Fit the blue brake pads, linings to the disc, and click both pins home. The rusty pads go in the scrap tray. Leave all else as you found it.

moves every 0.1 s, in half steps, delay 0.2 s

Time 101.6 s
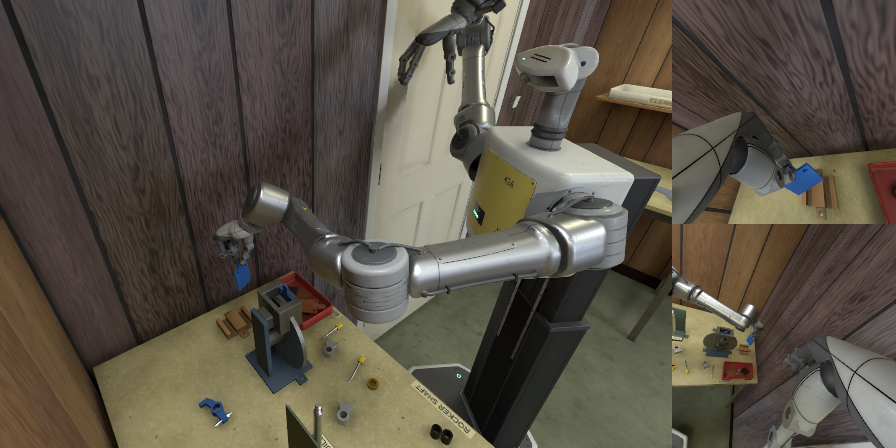C532 R556536483500600500400500491104t509490633i525612635m507613635r489613631e608517563 L438639433500600499587500451000t517457634i518443635m507451568r489454560e515583349

L515444481501576499500t502474488
L518452475503576497500t502474488
L523454474504576499500t502474488
L527460470504576499500t502474488
L531464466504576499500t502474488
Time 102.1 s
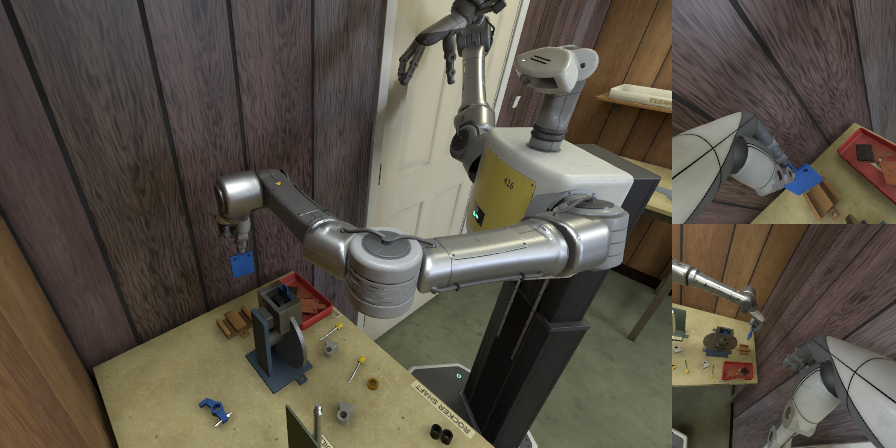C532 R556536484500600500400500491104t509490633i525612635m507613635r489613631e608518563 L442626428500600500538501407000t517457634i518443635m507451568r489454560e516577346

L536470462503576497500t502474488
L536472459503576497500t502474488e488492540
L537474458503576497500t502474488e488486546
L539474457503576497500t502474488e485484552
L545480448503574494500t501474488e492486542
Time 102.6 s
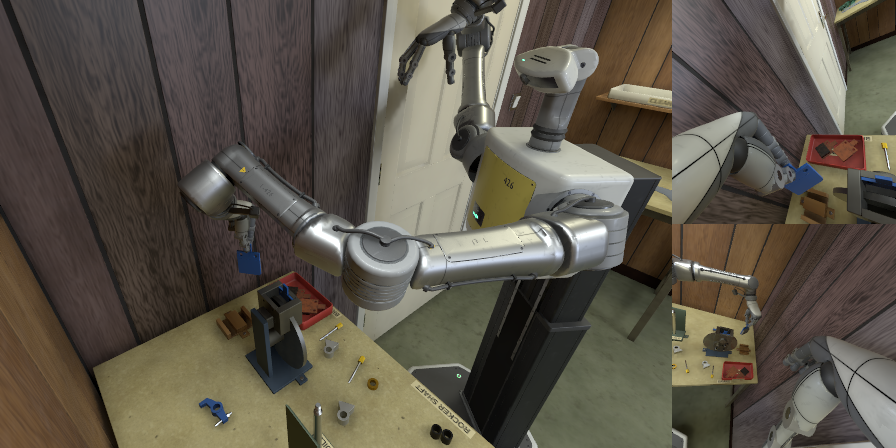C532 R556536483500600500400500491104t509490633i525612635m507613635r489613631e608518563 L449619418500600503472503404000t517457634i518443635m507451568r489454560e514576351

L549484444503570494500t501474488
L551498440504554496500t501474488
L550508442505534493500t501474488
L545512446505520493500t501474488
L536512456503514494500t501474488
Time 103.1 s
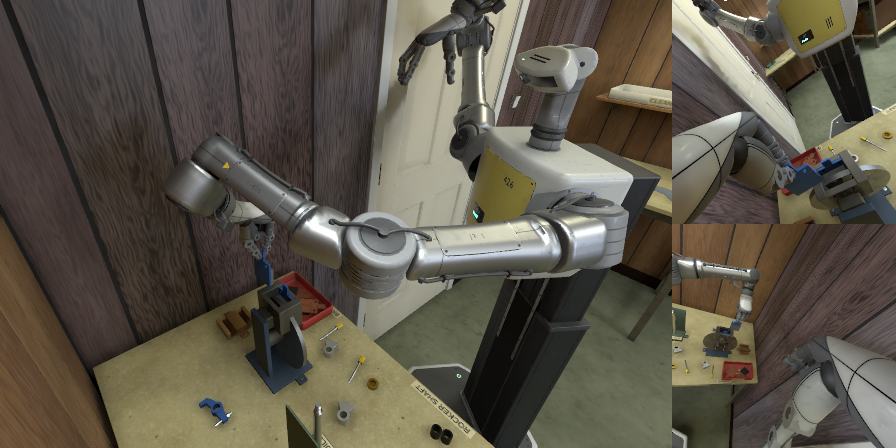C532 R556537484500600500400500491104t509490633i525612635m507613635r489613631e608518563 L461617405505600506428507431000t517457634i518443635m507451568r489454560e515577350

L523508474502508496500t501474488
Lt501474488
Lt501474488
Lt501474488
L504496499t501474488
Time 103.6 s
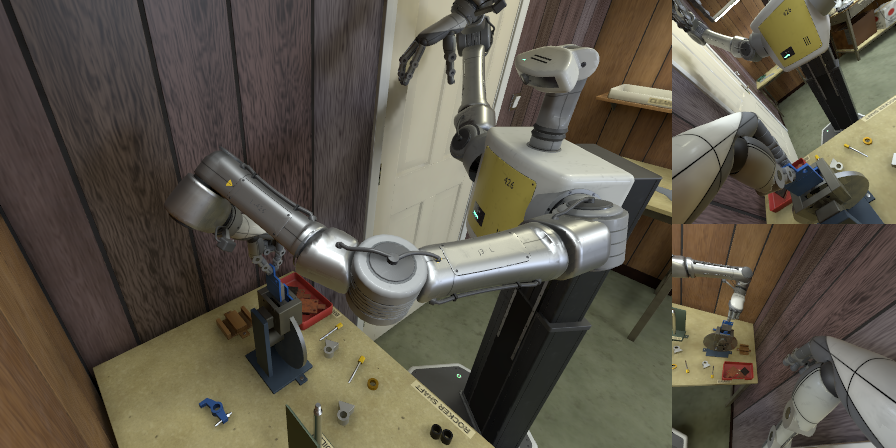C532 R556536483500600500400500491104t509490633i525612635m507613635r489613631e608518563 L465619399508599507424510436000t517457634i518443635m507451568r489454560e516579344

Lt501474488
L503498497t501474488
L503508497t501474488
L504518499496498501500t501474488
L504522499493498507500t501474488
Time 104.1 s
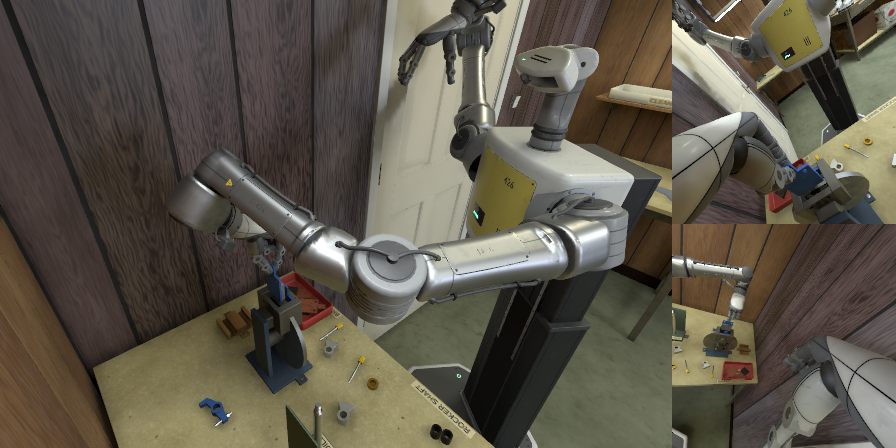C532 R556536483500600500400500491104t509490633i525612635m507613635r489613631e608518563 L465620399508599507424510436000t517457634i518443635m507451568r489454560e516580344

L503518497491498511500t501474488e500500494
L502518496492500510500t501474488e502502496
L502520496t501474488e501502499
L502526496500500500500t501474488e497516508
L499528496503500497500t501474488e498518510
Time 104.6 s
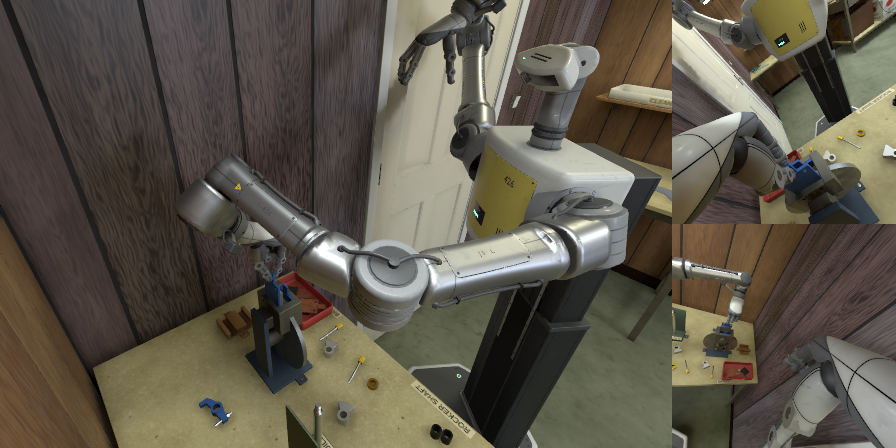C532 R556537483500600500400500491104t509490633i525612635m507613635r489613631e608518563 L465626399502600501424502435000t517457634i518443635m507451568r489454560e517581343

L499534496503500497500t501474488
L502536496503498497500t501474488
L503534497503500497500t501474488
L503532497503500497500t500474488
L501520499t500474488
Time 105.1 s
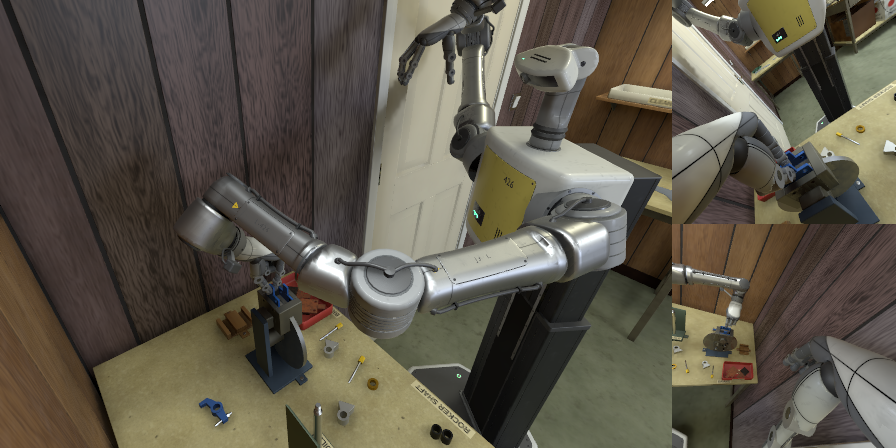C532 R556536483500600500400500491104t509490633i525612635m507613635r489613631e608517563 L464635398505600503425506434000t517457634i518443635m507451568r489454560e517587344

Lt500474488
L503498497500500500500t500474488
Lt500474488
Lt500474488
L504496499t500474488
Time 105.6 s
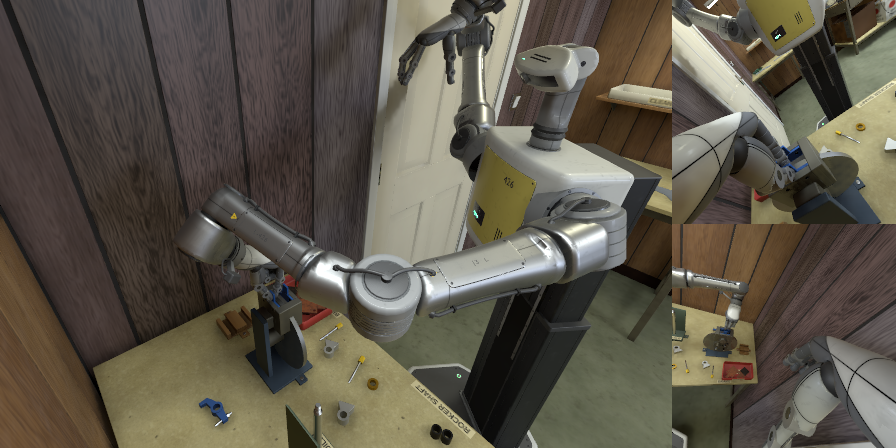C532 R556536483500600500400500491104t509490633i525612635m507613635r489613631e608517563 L464638398506600504425507434000t517457634i518443635m507451568r489454560e517588344

Lt500474488
Lt500485494i503516493
L503496497t500499500i500502500
L503494497t500501500i500499500
hold
L504494499t500500499i500500499
L503494500t500500499i500499499
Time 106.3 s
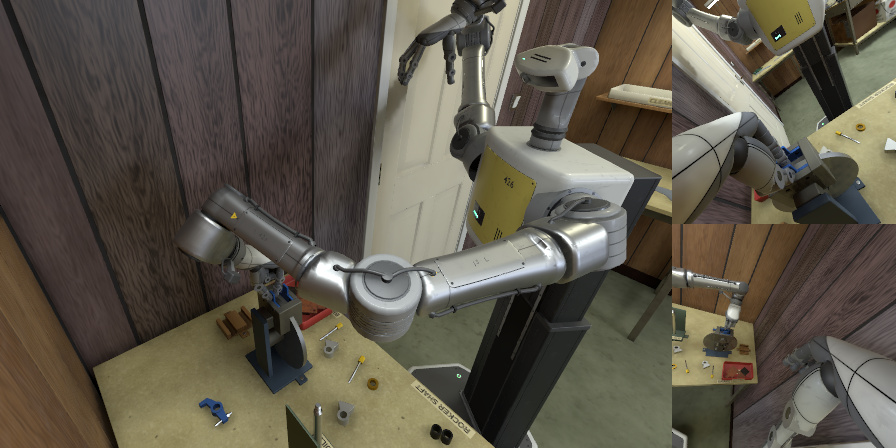C532 R556536483500600500400500491104t509490633i525612635m507613635r489613631e608517563 L464638398506600504425507434000t517460634i518441636m507451568r489454560e517588344

L501486499t499503499i499496499
L503472497t499507500i499491500m500501505r500502505
L504456499
L504448499t499503501i499496501m500501508r500500507
L501454499m500500505r500501506
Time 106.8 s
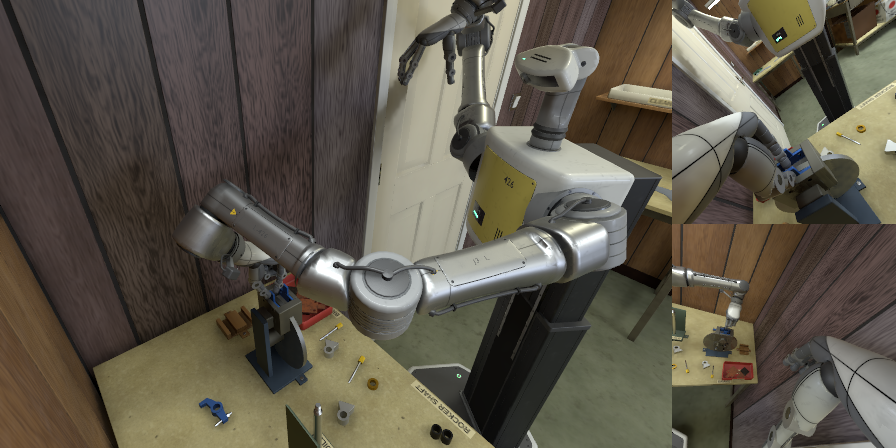C532 R556536483500600500400500491104t509490633i525612635m507613635r489613631e608517563 L464634398506600504425507434004t516464634i517435635m507452570r489455562e517586344

L503476497m500499504r500501505
Lm500500502r500501504
Lm500500502
L501498499m500500502r500500501
Lm500500502e497490506
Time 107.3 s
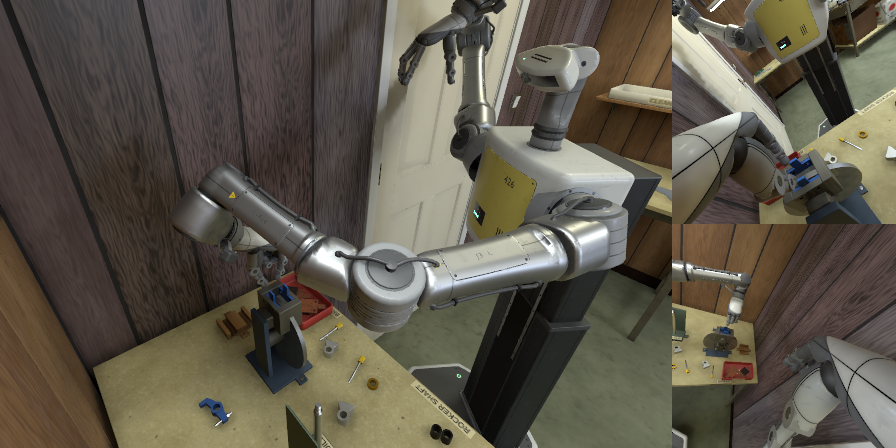C532 R556536483500600500400500491104t509490633i525612635m507613635r489613631e608517563 L464627398506600504425507434007t516466634i516433636m507452577r489456571e516583344

Re499500499
Lm500500502
hold
L504502499
Lt500501500i500498500
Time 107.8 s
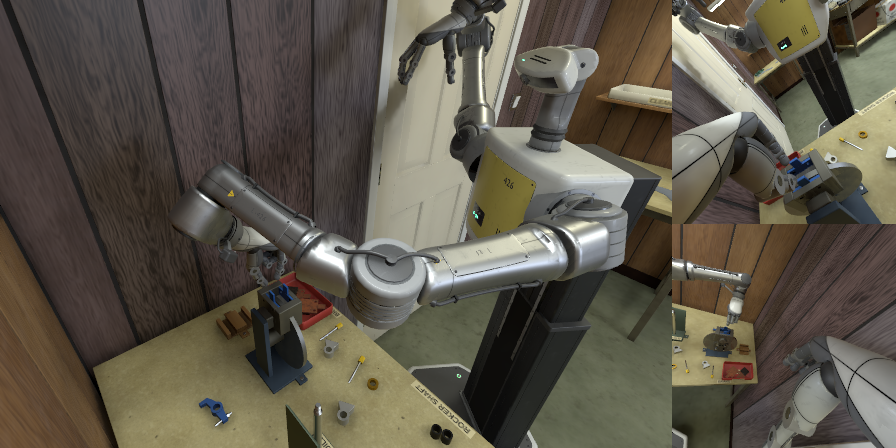C532 R556536483500600500400500491104t509490633i525612635m507613635r489613631e608518563 L464626398506600504425507434007t516466634i517433636m507453580r489456571e516581344

Lt498509502i499488502
Lt496524502i499472502
Lt494536500i499462499
Lt495535497i501467497
hold
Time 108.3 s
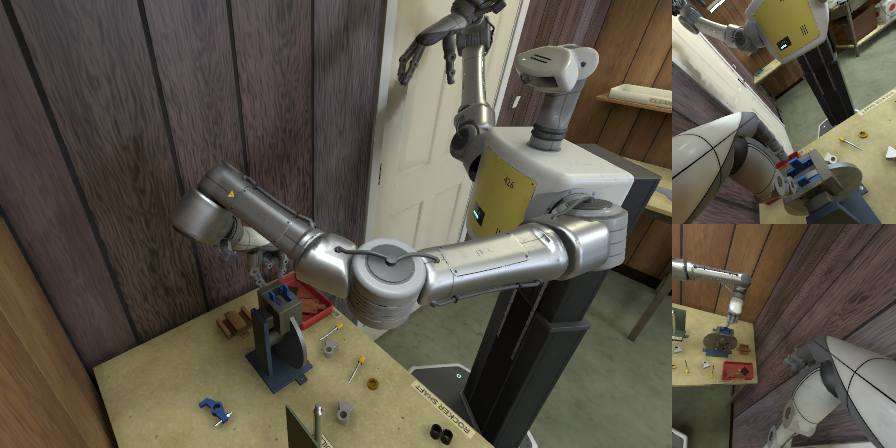C532 R556536483500600500400500491104t509490633i525612635m507613635r489613631e608518563 L464627398506600504425507434032t513481637i515414638m507452581r489456571e516581344

Li501493498
hold
hold
L515500505500492500500t501495500i500502500
L528502513500482500500t501492501i499505500
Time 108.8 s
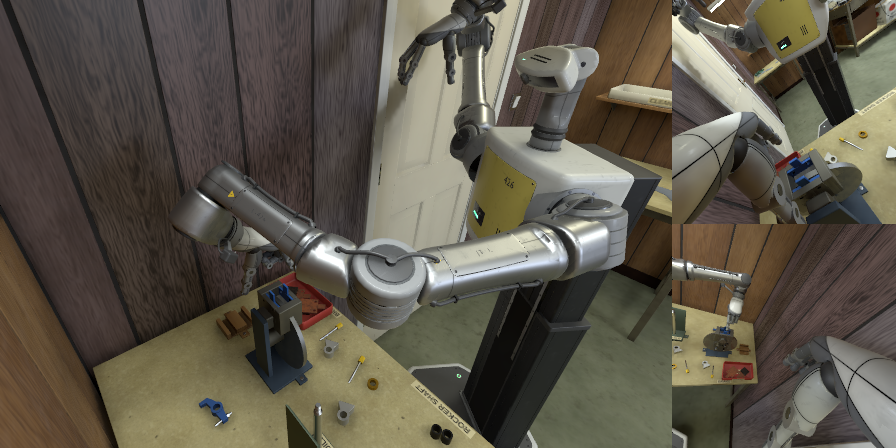C532 R556536483500600500400500491104t509490633i525612635m507613635r489613631e608518563 L464627398506600504425507434072t509510633i517391635m507452581r489456571e516581344

L539506519500474500500t502489501i500508500
L544506522499470501500t502490500i500505499
L547506525499466501500t502489499i500504499
L548506526500464500500t502490496i500504499
L548508526501466499500t502490492i500507496
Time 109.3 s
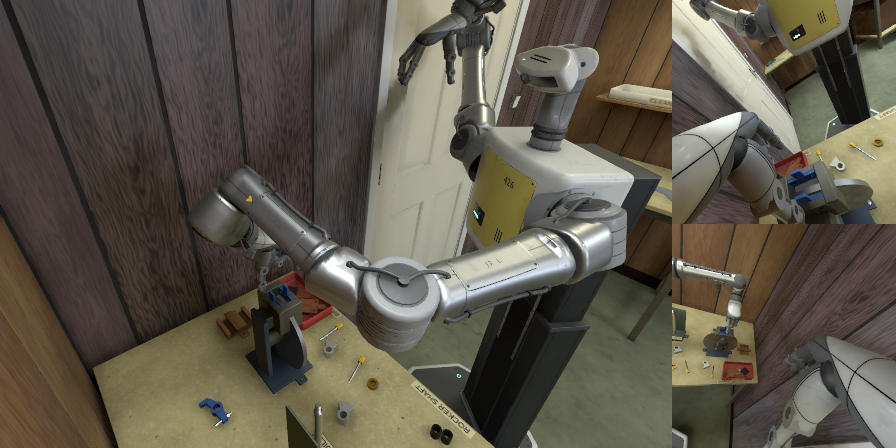C532 R556536483500600500400500491104t509490633i525612635m507613635r489613631e608518563 L472628403505600503439505421054t511497634i516401636m507452581r489456571e522584332

L545508526500466500500t502491490i500510493
L545512526500464500500t502491492i500510490
L544518528500464500500t502490495i500509491
L540524526500464500500t502492499i501509495
L533528524500464500500i501510498
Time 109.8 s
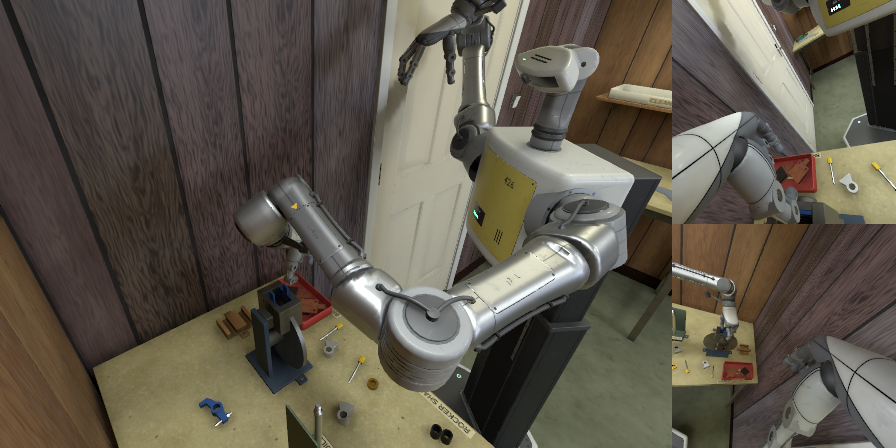C532 R556536483500600500400500491104t509490633i525612635m507613635r489613631e608518563 L483631410504600503466504406031t514481623i516415627m507452581r489456571e528586321

L526536523499462501500t500498500i501511500
L522544521499464501500t500498500i500505500
L516548521500464500500t500497500i500505500
L512552519501466501500
L509554516500466503500t501495500
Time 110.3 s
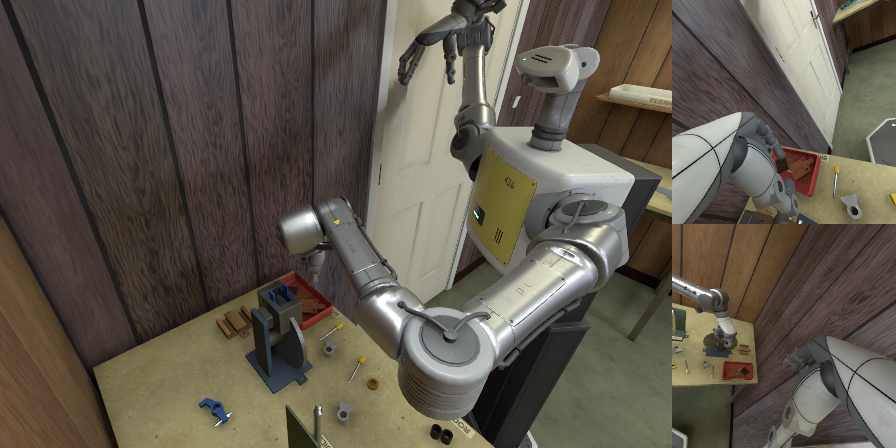C532 R556536483500600500400500491104t509490633i525612635m507613635r489613631e608518563 L490640416503600502498502400018t516474622i518428624m507452581r489456571e532590316

L508554517499466501500t500496499i500503499m500501499
L508556517499466501500t501492498i502508497m500501497r500500498
L508556517499468501500t500499500i500499500m499500500r500501500
L506556516499468501500i500497501r500500501e508556512
L505554517499468501500m500500502
